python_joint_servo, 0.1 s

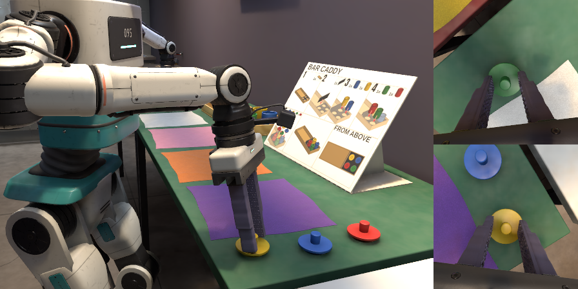R joints 72 65 -77 105 -108 81 -126, 489 -345 26, 21 -4 -98, -23 -97 -1, 39. L joints 65 125 -101 73 115 -65 29, 29 751 24, 0 0 -100, 100 -4 0, 39. Torso joints 361. Base. Camera 513 -923 361, -15 95 -29, 99 16 1
right.servo_j([1.249, 1.126, -1.352, 1.841, -1.890, 1.407, -2.191])
right.gripper.move(0.039)
left.servo_j([1.130, 2.184, -1.761, 1.278, 2.011, -1.138, 0.506])
left.gripper.move(0.039)
torso.move(0.361)
base.move(0.000, 0.000, 0.000)

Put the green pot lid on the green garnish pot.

right.servo_j([1.248, 1.127, -1.353, 1.841, -1.891, 1.406, -2.190])
right.gripper.move(0.031)
left.gripper.move(0.031)
